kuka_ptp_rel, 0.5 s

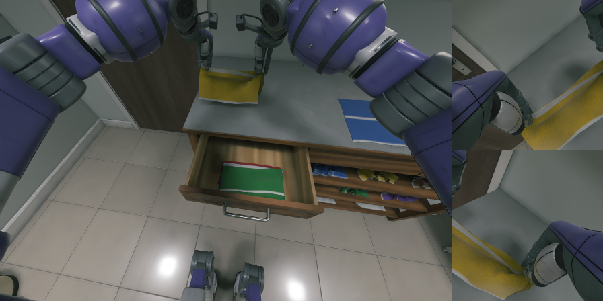R joints 114 14 -72 67 49 -76 48, 699 -22 950, 1 0 -100, 100 4 1, 0, tips 10 47 121, 18 55 125, 4 57 126, -13 50 122. L joints 114 32 -72 75 59 -71 36, 697 152 951, 1 -1 -100, -100 10 -1, 0, tips 14 -48 121, 17 -59 126, 4 -57 125, -13 -51 122. Torso joints 358. Base. Head 8 56. Camera 180 13 1225, 55 8 -83, 14 -99 0

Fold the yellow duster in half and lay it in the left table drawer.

R: PTP_REL {A1 0.14, A2 -1.69, A3 -0.26, A4 -2.94, A5 0.00, A6 0.75, A7 -0.95}
L: PTP_REL {A1 -0.31, A2 -0.34, A3 0.11, A4 -2.07, A5 0.59, A6 0.99, A7 -1.51}
SET_base({forward -46.1, left -38.8, turn_left 0.00})
